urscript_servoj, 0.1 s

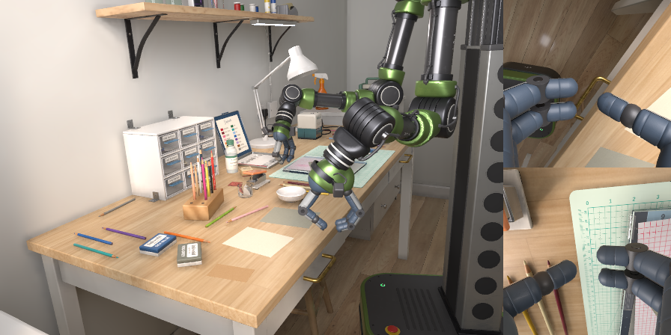R joints -15 7 92 33 -75 123, 515 -41 794, 0 0 -100, -34 -94 0, 17, tips 0 -18 129, 12 17 131, -12 17 131. L joints 58 -1 105 32 -79 128, 349 543 817, 0 0 -100, 100 9 0, 17, tips 0 18 129, 12 -16 130, -12 -16 130. Torso joints 630. Base. Camera 348 1323 1188, 20 -94 -28, -98 -19 -6
servoj([-0.2657, 0.1141, 1.6074, 0.5792, -1.3146, 2.1463]) # right
rq_move(220) # right
set_thumb([0.000, -0.018, 0.129]) # right
set_index([0.012, 0.017, 0.131]) # right
set_middle([-0.012, 0.017, 0.131]) # right
servoj([1.0114, -0.0207, 1.8324, 0.5523, -1.3745, 2.2303]) # left
rq_move(221) # left
set_thumb([0.000, 0.018, 0.129]) # left
set_index([0.012, -0.016, 0.130]) # left
set_middle([-0.012, -0.016, 0.130]) # left
set_torso([0.630])
set_base([0.000, 0.000, 0.0000])

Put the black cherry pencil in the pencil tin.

servoj([-0.4453, 0.0332, 1.6789, 0.5059, -1.2156, 2.3012]) # right
set_thumb([0.000, -0.018, 0.130]) # right
set_index([0.012, 0.016, 0.131]) # right
